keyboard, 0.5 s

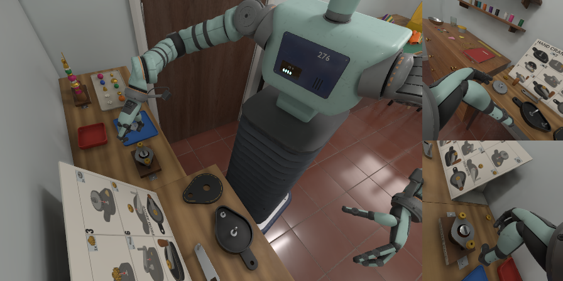R -206 497 429, -5 99 -9, -45 -10 -89, 28, tips 13 10 93, 14 63 91, 5 37 62. L 341 447 142, -88 45 12, 4 -19 98, 81, tips 13 10 103, 18 -89 104, 3 -89 105. Base. Camera 601, 6 76 65, 100 -8 0

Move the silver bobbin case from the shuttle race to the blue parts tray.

R> d8 f3 s6 i1 e6 l1 x7 thumb 0 4 -4 index 0 0 1
